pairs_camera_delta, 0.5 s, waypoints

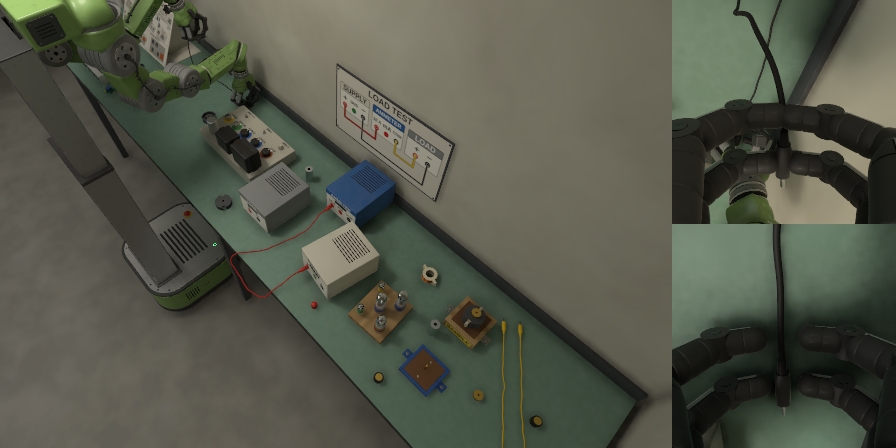R -380 -517 1844, 0 56 83, 70 -59 40, 18, tips 19 -17 130, 18 17 130, -18 17 130, -18 -17 130. L -540 -743 1702, 24 38 90, 40 -88 26, 0, tips 18 4 129, 18 -5 129, -18 -10 129, -18 10 129. Base. Camera 1245, 0 -56 -83

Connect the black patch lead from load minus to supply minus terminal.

R: position x=+0 y=+0 z=+1 grip=-13 thumb thumb_x=+0 thumb_y=+7 thumb_z=+0 index index_x=+0 index_y=-7 index_z=+0 middle middle_x=+0 middle_y=-8 middle_z=+0 ring ring_x=+0 ring_y=+7 ring_z=+0 | L: position x=+0 y=+0 z=+0 rotation rx=-0.1 ry=+0.0 rz=+0.0 grip=+1 thumb thumb_x=+0 thumb_y=-21 thumb_z=-18 index index_x=+0 index_y=+32 index_z=-32 middle middle_x=+0 middle_y=+32 middle_z=-30 ring ring_x=+0 ring_y=-33 ring_z=-30 | base forward=+0 left=+0 turn_left=+0.0
